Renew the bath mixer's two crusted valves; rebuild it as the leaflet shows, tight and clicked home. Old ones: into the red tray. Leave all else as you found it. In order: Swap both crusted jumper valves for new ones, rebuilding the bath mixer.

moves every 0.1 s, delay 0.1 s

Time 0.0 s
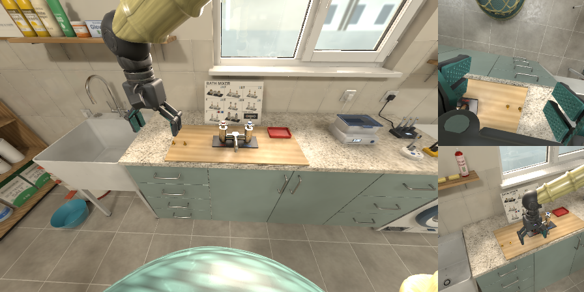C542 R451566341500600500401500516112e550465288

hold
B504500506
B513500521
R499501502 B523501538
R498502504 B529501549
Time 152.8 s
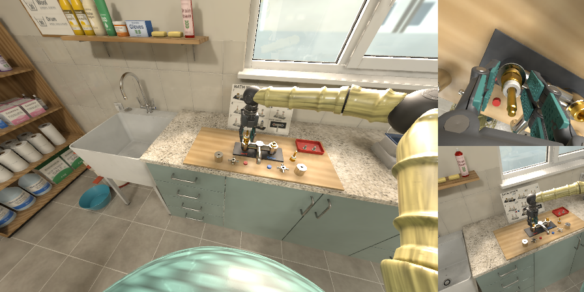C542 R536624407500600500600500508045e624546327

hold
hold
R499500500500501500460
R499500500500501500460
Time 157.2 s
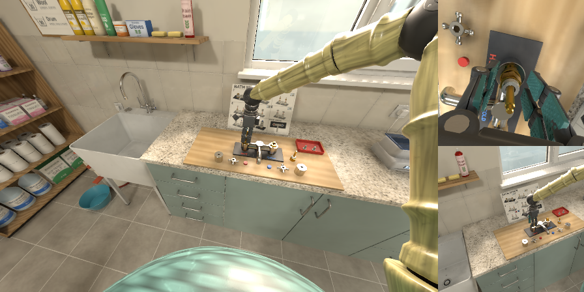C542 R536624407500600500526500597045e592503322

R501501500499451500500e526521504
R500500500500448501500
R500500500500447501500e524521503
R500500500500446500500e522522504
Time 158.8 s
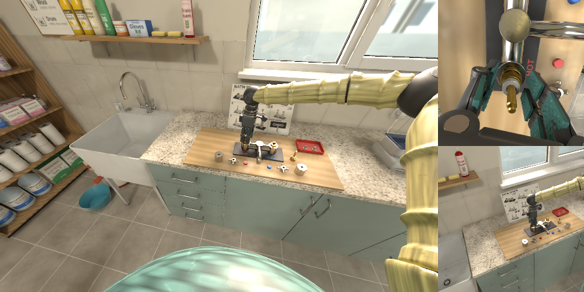C542 R536624407500600500467500406045e619533326

R499501500499448500500e506515502
R499500500499449500500
R500500500500450501500e507513500
R500499500500449501500e507513500
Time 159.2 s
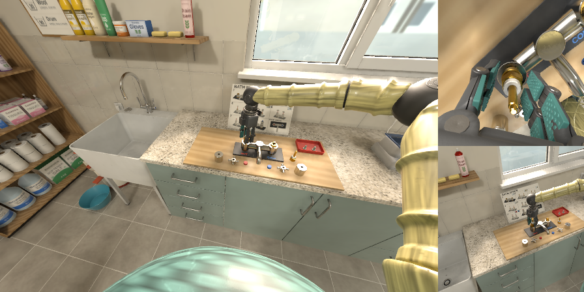C542 R536624407500600500543500410045e621539327

R500500499500449500500e505513501
R499500500500450500500
R499500500500450500500e504511501
R500500500500450500500
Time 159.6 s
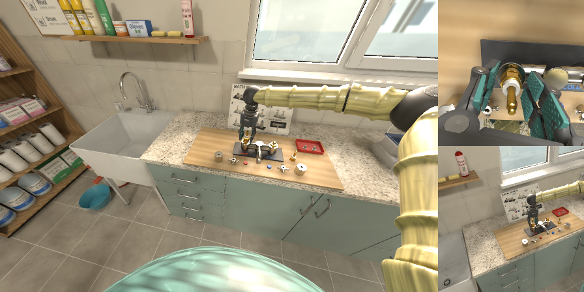C542 R536624407500600500594500465045e623543327

R501500499500457500500e503509501
R499499500500477500500
R499500500
R499500500500499500500
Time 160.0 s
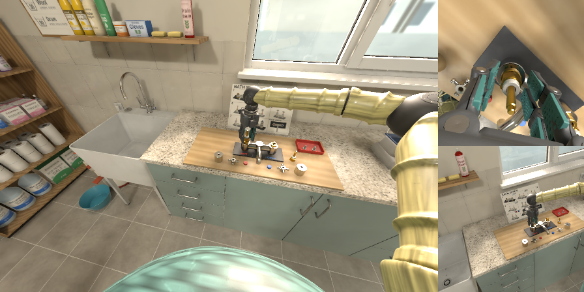C542 R536624407500600500597500523045e624548327

hold
hold
R500500500500501500460
R500500500500501500460
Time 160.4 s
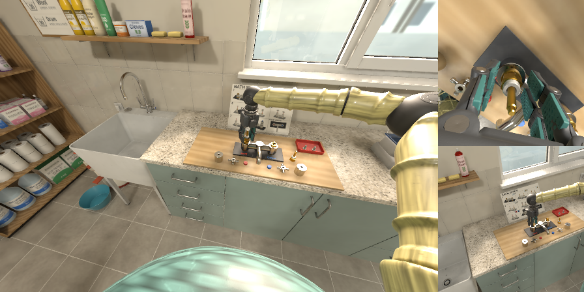C542 R536624407500600500597500524045e624548327

R500500500500500500461
hold
R499500499500508500500
R499500499500528500500e499495499
